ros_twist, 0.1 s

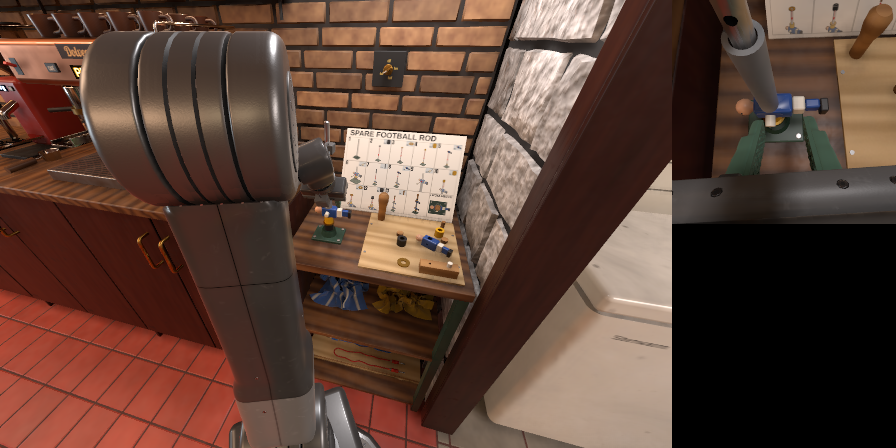R 521 -211 148, 51 -32 -80, -50 -87 2, 36. Base. Camera -87 -28 530, 77 -25 -58, -31 -95 0

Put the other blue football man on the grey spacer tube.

twist: {linear: {x: -0.064, y: -0.097, z: -0.051}, angular: {x: 0.22, y: 0.54, z: 0.42}}
gripper: {position: 0.036}
cmd_vel: {linear: {x: 0.000, y: 0.000}, angular: {z: 0.00}}
